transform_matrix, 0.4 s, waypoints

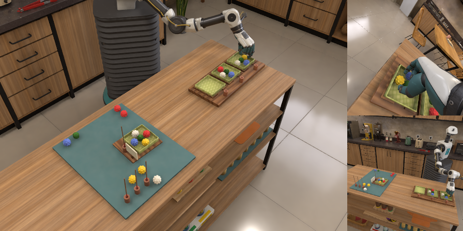R 593 -570 59, -1 0 -100, 65 -76 0, 23, tips 15 21 124, 15 73 125, 7 44 70, -10 41 61, -22 40 55. Base. Camera -30 -2001 1095, 11 70 -71, 99 -16 0
matrix: 0.763 0.646 -0.006 0.593 0.646 -0.763 -0.004 -0.570 -0.007 -0.001 -1.000 0.059; gripper: 0.023; thumb: 0.015 0.021 0.124; index: 0.015 0.073 0.125; middle: 0.007 0.044 0.070; ring: -0.010 0.041 0.061; little: -0.022 0.040 0.055
base: 0.000 0.000 0.000

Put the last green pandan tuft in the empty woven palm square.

matrix: 0.690 0.711 -0.137 0.558 0.697 -0.703 -0.138 -0.629 -0.194 -0.001 -0.981 0.091; thumb: 0.015 0.020 0.124; middle: 0.006 0.044 0.073; ring: -0.010 0.041 0.065; little: -0.021 0.040 0.059
